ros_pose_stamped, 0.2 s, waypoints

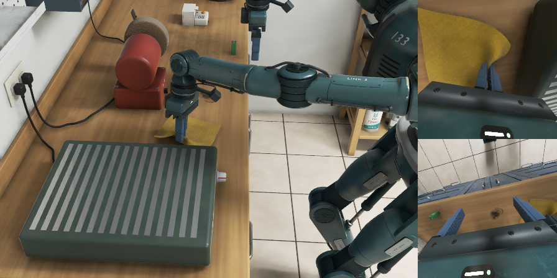R 429 -217 171, 0 0 -100, 0 100 0, 110. L 625 42 28, 7 18 -98, 31 93 19, 5. Camera 487 1044 818, 5 -78 -62, -100 -6 0
right_pose: {position: {x: 0.4291, y: -0.2170, z: 0.1708}, orientation: {x: 0.000, y: -1.000, z: 0.000, w: 0.000}}
right_gripper: {position: 0.1100}
left_pose: {position: {x: 0.6246, y: 0.0423, z: 0.0283}, orientation: {x: 0.159, y: 0.983, z: 0.096, w: 0.019}}
left_gripper: {position: 0.0048}

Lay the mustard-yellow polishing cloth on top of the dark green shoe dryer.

right_pose: {position: {x: 0.4287, y: -0.2169, z: 0.1713}, orientation: {x: 0.000, y: -1.000, z: 0.000, w: 0.000}}
left_pose: {position: {x: 0.6231, y: 0.0401, z: 0.0504}, orientation: {x: 0.159, y: 0.986, z: 0.049, w: 0.012}}
left_gripper: {position: 0.0054}
